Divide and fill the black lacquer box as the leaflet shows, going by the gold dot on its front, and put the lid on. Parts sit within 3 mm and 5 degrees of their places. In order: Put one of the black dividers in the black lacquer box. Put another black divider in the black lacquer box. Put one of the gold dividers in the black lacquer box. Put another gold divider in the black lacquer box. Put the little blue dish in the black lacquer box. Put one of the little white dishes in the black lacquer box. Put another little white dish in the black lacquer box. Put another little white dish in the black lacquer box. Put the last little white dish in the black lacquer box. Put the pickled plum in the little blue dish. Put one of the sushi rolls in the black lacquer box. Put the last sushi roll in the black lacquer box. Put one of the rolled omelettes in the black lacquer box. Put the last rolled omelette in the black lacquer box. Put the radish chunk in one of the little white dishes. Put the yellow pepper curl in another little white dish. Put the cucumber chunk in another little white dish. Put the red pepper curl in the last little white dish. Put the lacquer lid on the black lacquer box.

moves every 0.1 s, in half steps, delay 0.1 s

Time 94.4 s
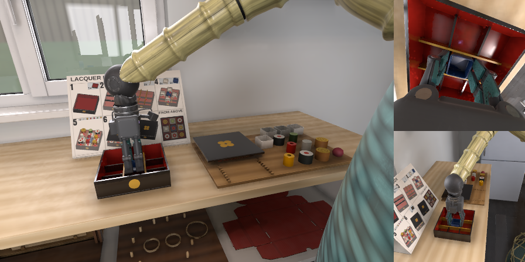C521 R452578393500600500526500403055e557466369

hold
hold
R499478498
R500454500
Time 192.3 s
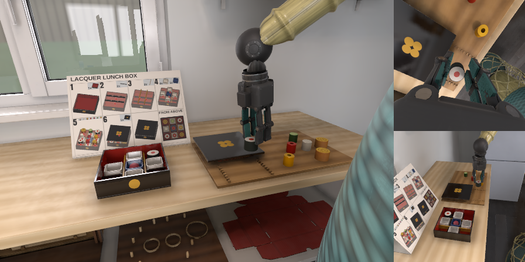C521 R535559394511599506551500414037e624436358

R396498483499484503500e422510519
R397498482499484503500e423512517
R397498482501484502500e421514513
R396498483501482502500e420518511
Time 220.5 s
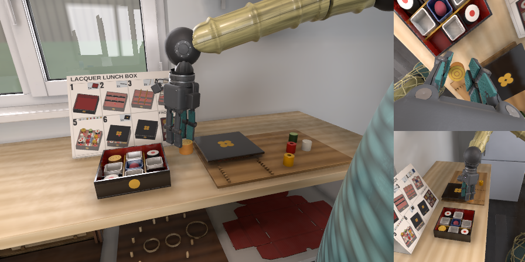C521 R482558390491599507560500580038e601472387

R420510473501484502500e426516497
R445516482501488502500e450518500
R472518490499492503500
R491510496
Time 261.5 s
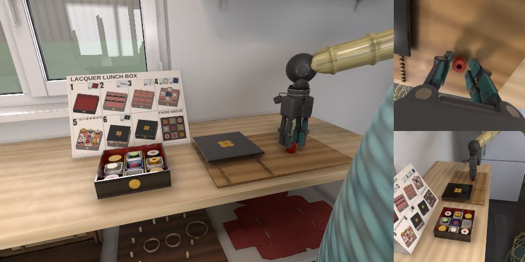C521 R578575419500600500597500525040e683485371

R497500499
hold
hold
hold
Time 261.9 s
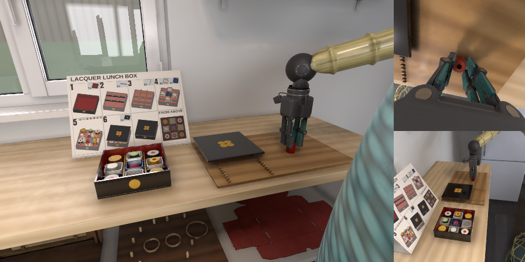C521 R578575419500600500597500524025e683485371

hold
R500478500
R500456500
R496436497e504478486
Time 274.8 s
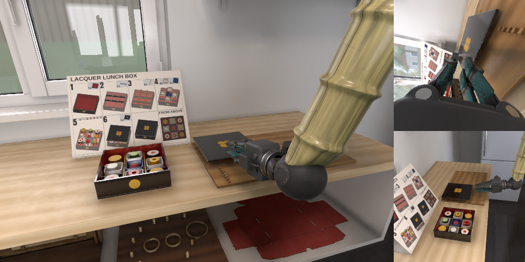C521 R529569389472520594504598481016e581444320

R519554519498508496500
R502546517e499540537
R496528509e513530532
Re511514517
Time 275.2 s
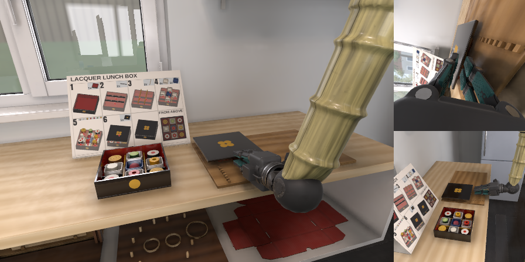C521 R532579393475521595505598480016e580452328

R500502500
hold
hold
hold
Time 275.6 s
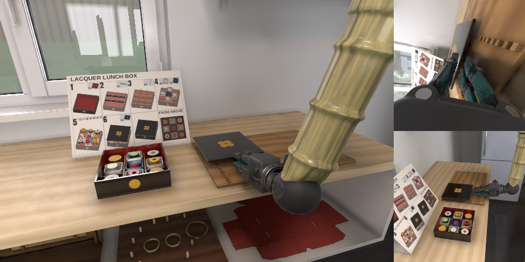C521 R532579393475521595505598480016e581452328

hold
R499500498
hold
R499500498
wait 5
R497504511
R493508520500502500500
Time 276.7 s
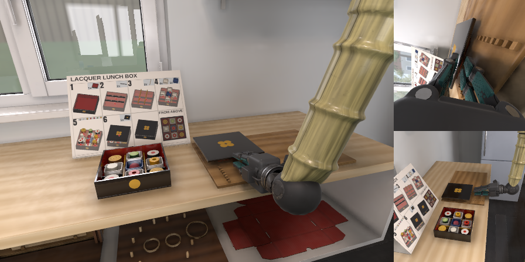C521 R531579394475521595505598480016e581453329

R493508522
R495504516
R496500514
R496500514
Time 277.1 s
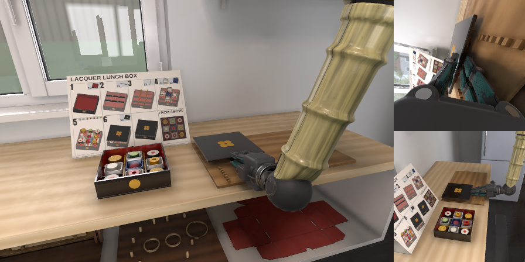C521 R530580397476521595505598480016e580454330

R496500514
R498500513
hold
R498500501
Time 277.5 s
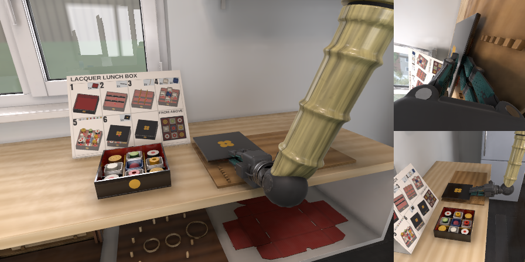C521 R530580400476521595505598480016e581455331

R498500501500500500484
R500500500
hold
hold
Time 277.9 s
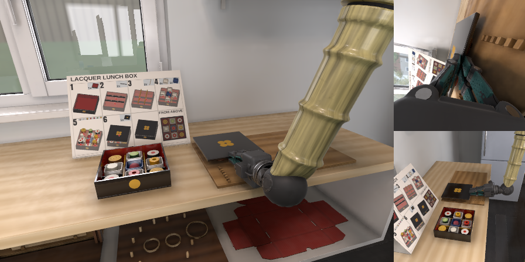C521 R530580400476521595505598480009e581455331

hold
hold
R499484498502500499500
R499470498504500500500
R499462498514500504500
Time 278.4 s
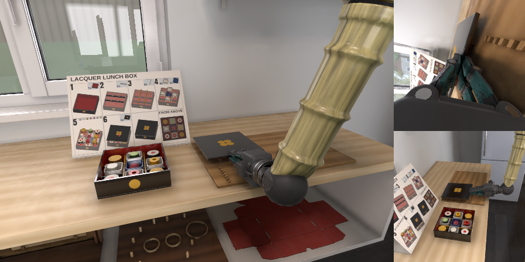C521 R529578400476520595505598481008e581455330

R500460500522500507500e484502495
R501462502523500506500
R497462499521500505500
R489468492516500505500e509508509
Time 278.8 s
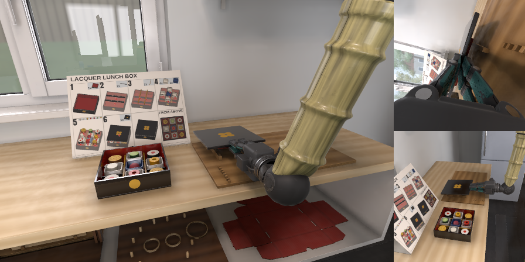C521 R530570400475506597501600495008e579453328

R479478486511500503500e524512519
R464490479e503512510
R446494468
R432498457504498500500e479518507
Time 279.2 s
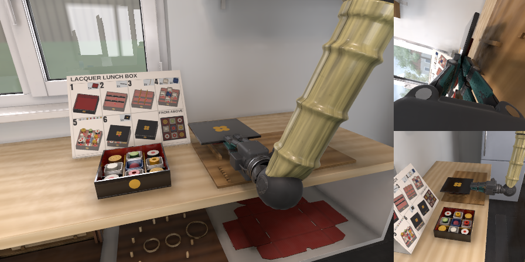C521 R521566395476500597500600500008e579455329

R426498456e490528519
R427502457
R423500455e476526511
R421498450e485534519
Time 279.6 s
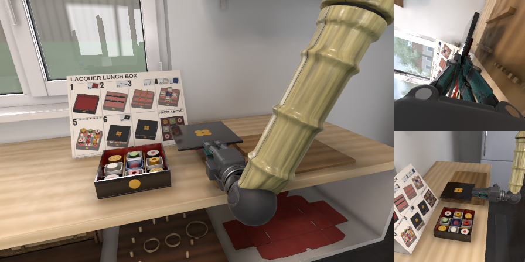C521 R505566385475498597500600502008e575461332

R425498454
R424500457e469534510
R420498452e475542518
R423500455e463534506
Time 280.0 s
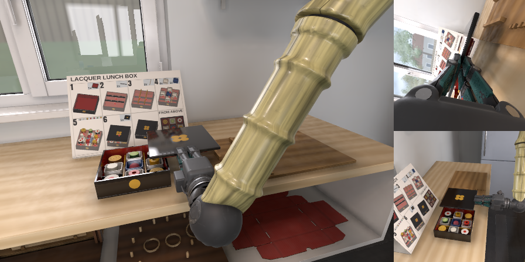C521 R487566375476499597500600501008e569468335

R425500454e463540506
R424498452e470548512
R426500456e460538501
R436500462
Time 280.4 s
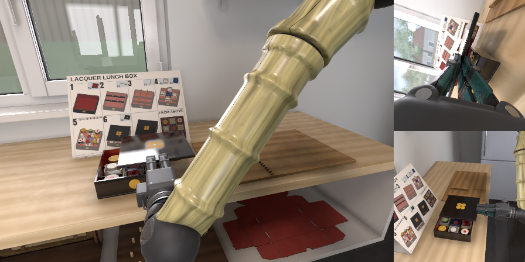C521 R473566366476499597500600501008e563476337

R443500462e467530497
R458498473e490540515
R474500485e495530512
R487498493e497510504
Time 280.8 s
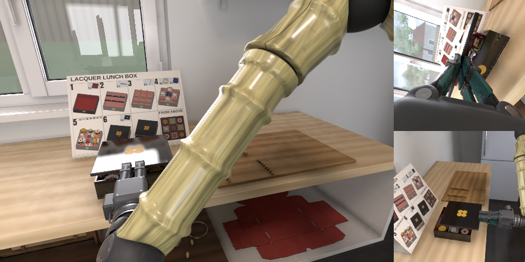C521 R462566360476499597500600501008e556483337

Re497500499
hold
hold
hold
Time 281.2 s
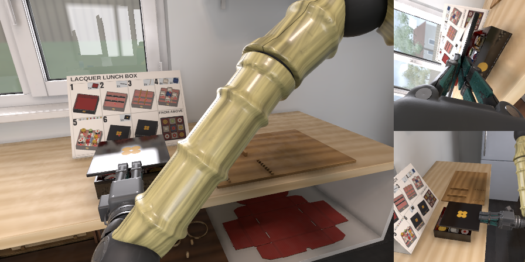C521 R461566359475498597500600502008e556485337

hold
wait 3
R499506514500500496500
R497514529498500492500
R497516529498500492500
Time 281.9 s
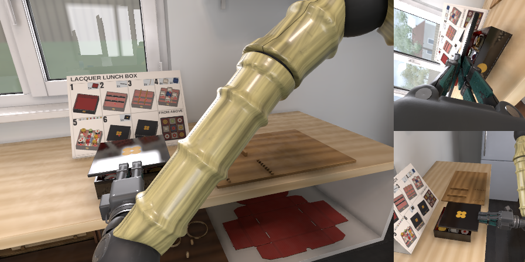C521 R461567361475500597502600501008e556485338

R500514521499500494500
R499514510500498496500e505514509
R499514503e509524516
R497510499500500500500e509528516
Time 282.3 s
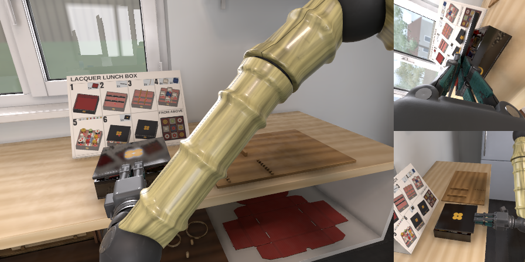C521 R460571365474502597507600499008e558488340

R495502498e507524512
R494500497e501514506
R495500498
R497502499499500503500
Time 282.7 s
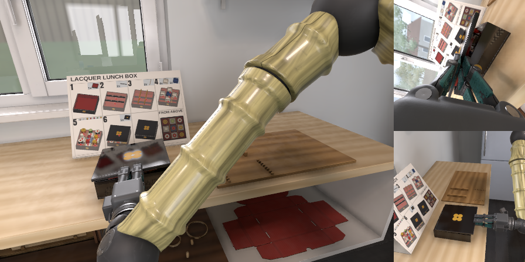C521 R459571365475502597506600499008e558491342

R500506500498500505500
R500506500499500507500
R500506500499500507500
R501502502
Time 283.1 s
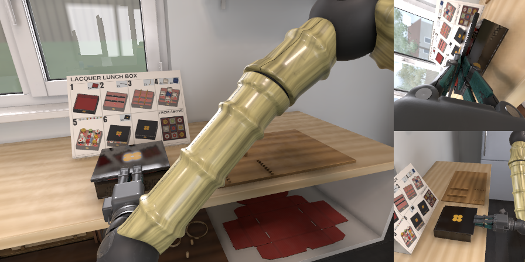C521 R459573365475502597502600498008e558493342

R501500506
R501500506
R500500504
R499500503
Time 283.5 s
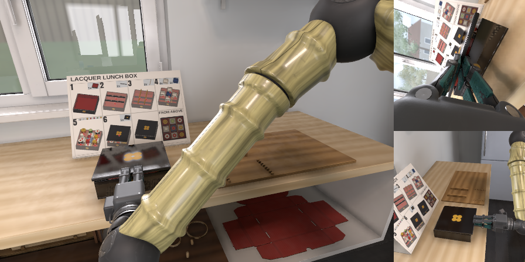C521 R459573366475502597500600498008e559494343

R499500503499500498510
R501500502500500500507
R499500503
hold
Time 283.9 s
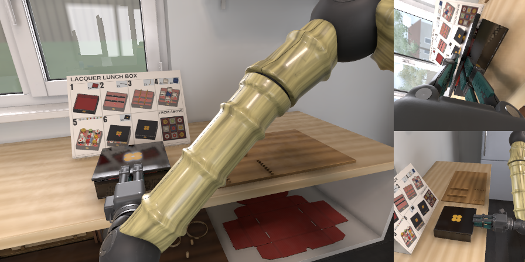C521 R459573366475502597500600498014e559494343

hold
hold
R502500492
R506502481497500499500
R505506479
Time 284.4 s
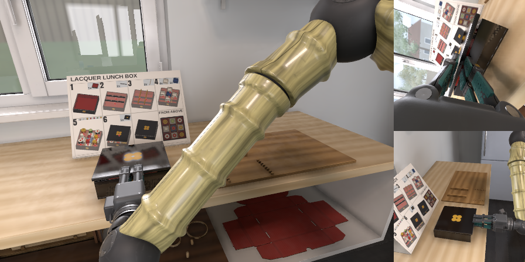C521 R459573365475502597500600498015e559494343

R504512486
R499516498
R498514508
R498508513
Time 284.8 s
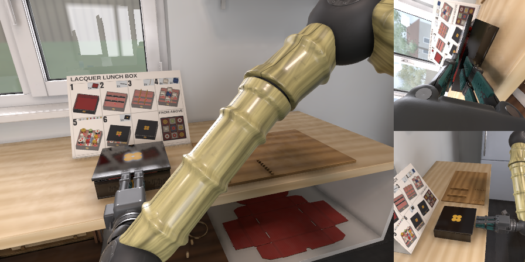C521 R460576363475503597501600497015e558496343

R497502511
R497500511
R499500510
hold
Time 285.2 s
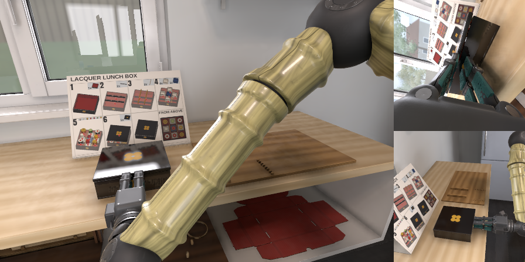C521 R459577365475503597501600497015e558496343

hold
R505496484
R509488466
R512468455
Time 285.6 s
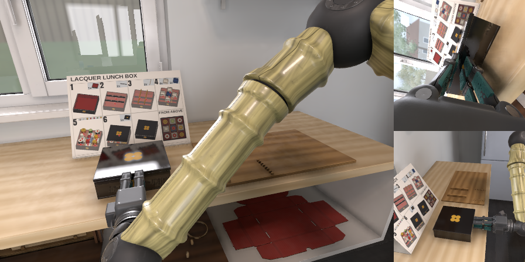C521 R460576364475503597501600497015e558496343

R513450452500500500540
R512440455500502500540
R510440463502502499540
R505452472503500501540
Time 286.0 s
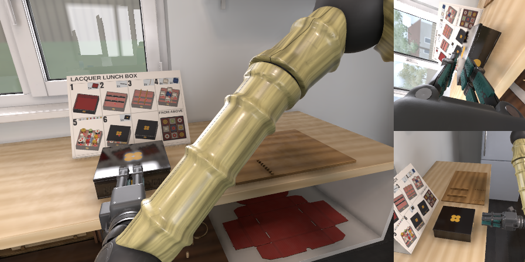C521 R463565353475504597501600497041e560487341

R503468480500500500517
R502484492
R501494497
hold
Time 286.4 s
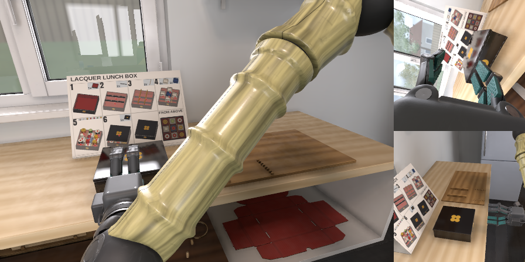C521 R463559350475503597501600497070e561484340

hold
hold
hold
hold
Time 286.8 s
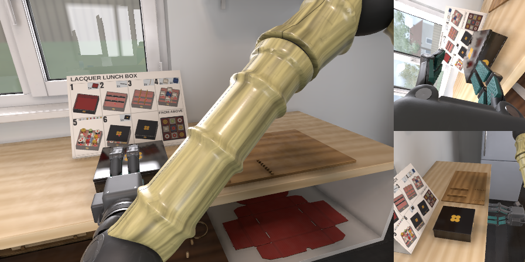C521 R463559350475503597501600497070e561484340

hold
hold
hold
hold
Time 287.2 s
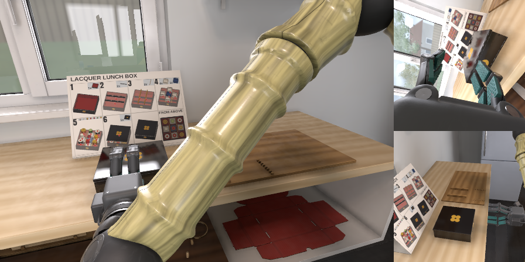C521 R463559350475503597501600497070e561484340

done
